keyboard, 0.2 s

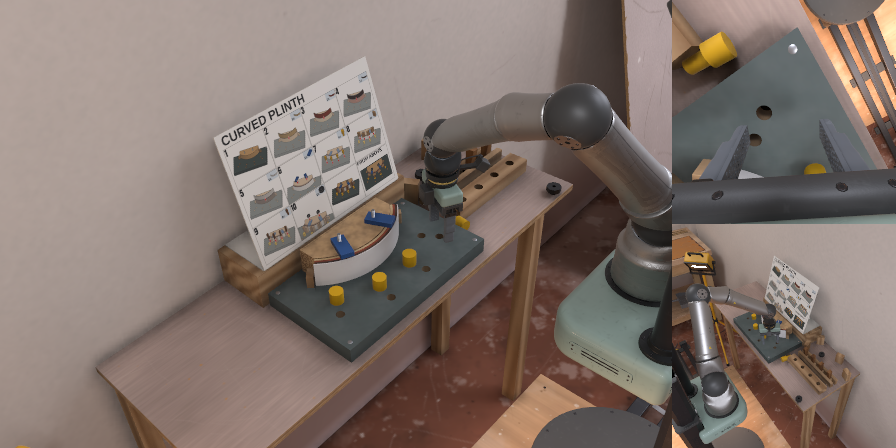R 154 1022 1247, 0 100 0, 29 0 -96, 68. Base. Camera 1958, -5 63 78, 100 7 0

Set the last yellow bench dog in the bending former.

> d20 f12 w44 q10
